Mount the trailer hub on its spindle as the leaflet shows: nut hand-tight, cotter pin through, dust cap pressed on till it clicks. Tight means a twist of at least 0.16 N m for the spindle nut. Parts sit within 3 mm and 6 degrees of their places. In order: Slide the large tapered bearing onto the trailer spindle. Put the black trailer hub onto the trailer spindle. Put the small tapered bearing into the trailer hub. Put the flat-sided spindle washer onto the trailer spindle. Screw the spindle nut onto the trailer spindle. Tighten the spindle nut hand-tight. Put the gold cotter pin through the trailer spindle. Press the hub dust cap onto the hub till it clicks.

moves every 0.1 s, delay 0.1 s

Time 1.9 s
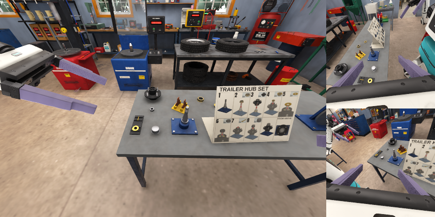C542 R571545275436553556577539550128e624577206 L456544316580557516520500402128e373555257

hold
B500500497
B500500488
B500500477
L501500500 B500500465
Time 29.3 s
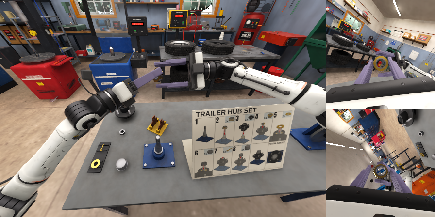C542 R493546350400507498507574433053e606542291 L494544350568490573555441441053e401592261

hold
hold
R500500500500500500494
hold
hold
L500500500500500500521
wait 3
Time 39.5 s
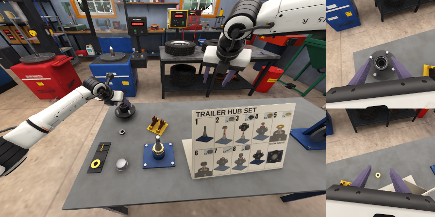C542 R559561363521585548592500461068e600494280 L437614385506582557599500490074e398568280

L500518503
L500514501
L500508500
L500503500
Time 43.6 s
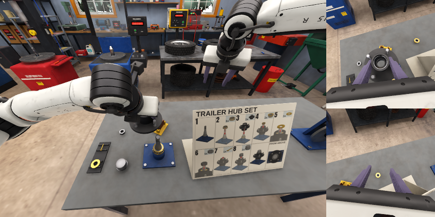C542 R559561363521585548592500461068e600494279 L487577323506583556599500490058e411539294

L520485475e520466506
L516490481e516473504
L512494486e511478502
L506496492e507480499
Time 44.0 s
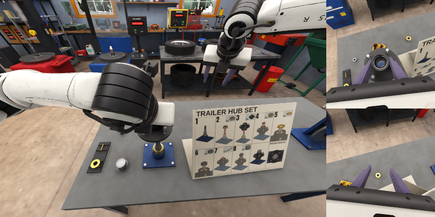C542 R559561363521585548592500461068e600494280 L494576316506582556599500490058e418528296

L502495496e502485498
Le499493499
Le500495499
hold
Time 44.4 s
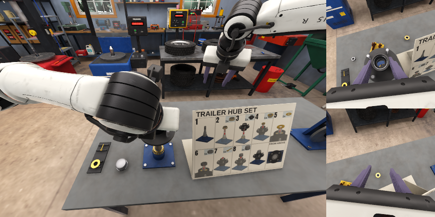C542 R559561363521585548592500461068e600494280 L495576314506582556599500490058e419525296

L501494498502500500500
hold
L500495498
hold
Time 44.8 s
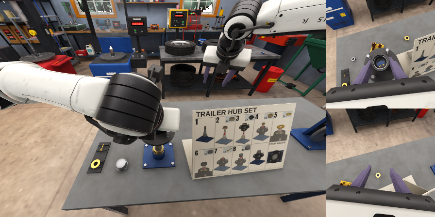C542 R559561363520585548592500461068e600494279 L495576314506582557599500489058e419524296

L500499499
L500504498501501500500
L500512498
L500518498
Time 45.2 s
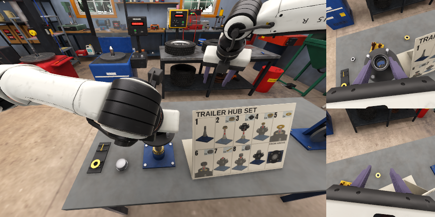C542 R559561363520585548592500461068e600494279 L495579314507582557599500489058e419527296

L500523498
L501524498
L500524498
L500523498e501513501
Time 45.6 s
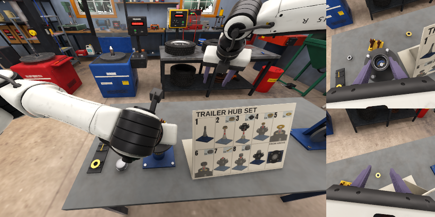C542 R559561363520585548592500461068e600494279 L495593314506582557599500489058e419535297

L500520498e500510501
L500515498e501509500
L501510498e502508500
L501506499e502506500
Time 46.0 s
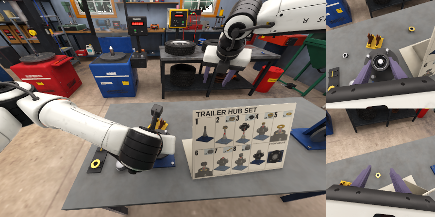C542 R559561363520585548592500461068e600494280 L495602314507582557599500489058e419540297

L500504499e501503500
L499501498e501501500
L500497498e501499500
Le499500500
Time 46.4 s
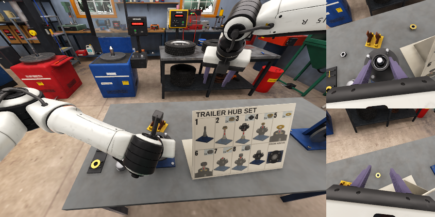C542 R559561363520585548592500461068e600494280 L495605314506582557599500489058e419542297

Le501499500
hold
hold
L500502500500500500512
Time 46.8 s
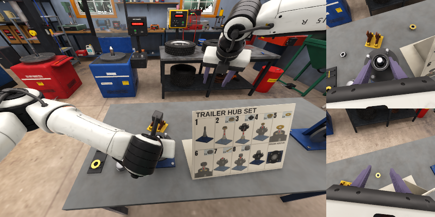C542 R559562363521585548592500461068e600494280 L495606314506582557599500489058e419542297

hold
hold
hold
hold
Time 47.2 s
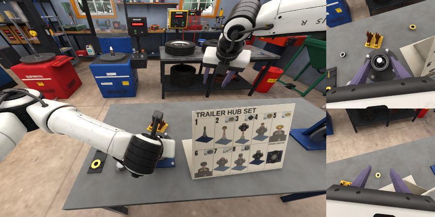C542 R559562363520585548592500461068e600494280 L495606315507582558599500489070e419542297

hold
hold
hold
R501515503499504501500 L497487491499498500500e503491501
R502532505497508501490 L494473483499495500500e505483503
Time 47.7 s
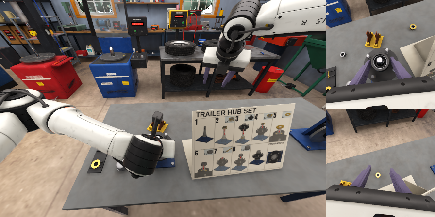C542 R559564364521585547591500459068e599495281 L495604313506582557600500490070e420541298

R502545505496510502500e494523520 L491471482498490500500e510480503
R501551503496511503500e495526521 L488474483496485500500e513472502
R502554501496511503500 L484477483496482500500e510463500
R502554500496511503500 L479479483496481500500e506460496
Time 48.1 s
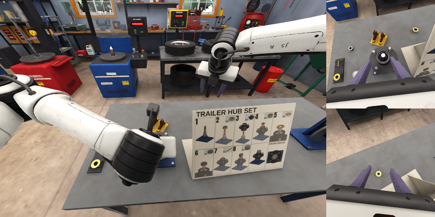C542 R560586365525589538583500445058e595505290 L489592305495584554599499510070e424528298

R500553499496511503500 L474483485496481500500e496462493
R500552499496511503500e492531516 L471487487495482499500e489465488
R500544499497509503500e498533512 L469492489495482499500e483468486
R500534499499506502500 L467496492496481499500e480479487
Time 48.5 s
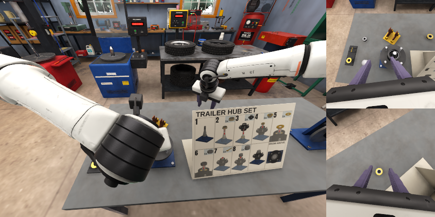C542 R560608364526592528573499432058e592518297 L477586299483587545593499537070e419513293

R500518499 L466500494496481499500e476494489
R499506500 L466504495496482498500
L467506497496482498500
L468508498497482498500
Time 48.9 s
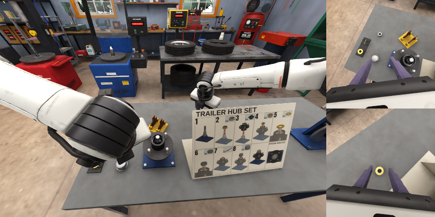C542 R560613364526593527571500430058e591521298 L464587297475590535581499559070e407513289

L469510499497482498500
L469511500497482498500
L470512501498482498500
L470513502498482497500
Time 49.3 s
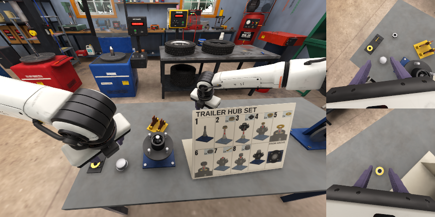C542 R560613364526593527572500430058e591521298 L450591297470593523561500579070e395518283

L471513502498483497500
R500500500 L472514502498483497500
L473515503499482497500e478511481
L473515504499482497500e479510480
